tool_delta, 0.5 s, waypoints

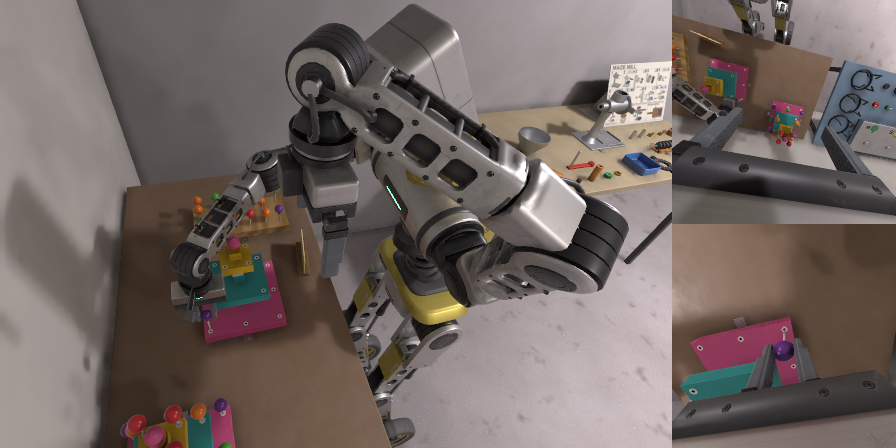R -243 850 504, 0 100 0, -96 0 -30, 26. L 6 356 337, 0 100 0, 30 0 -96, 110. Base. Camera 962, 6 71 70, 100 -9 0

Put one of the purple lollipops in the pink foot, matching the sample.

R502500524500497500497 L500500500 B500500500
